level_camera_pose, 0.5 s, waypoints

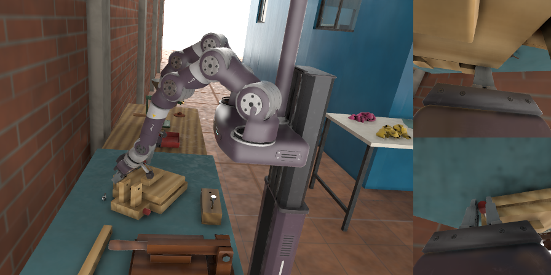R -218 627 1288, -14 94 -30, 92 1 -39, 20. L -297 625 1084, -53 82 22, -39 0 -92, 0. Base. Camera 683, 4 35 94, 99 -10 0
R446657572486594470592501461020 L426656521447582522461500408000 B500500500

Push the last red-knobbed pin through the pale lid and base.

R441657562486594469592501461000 L426657521
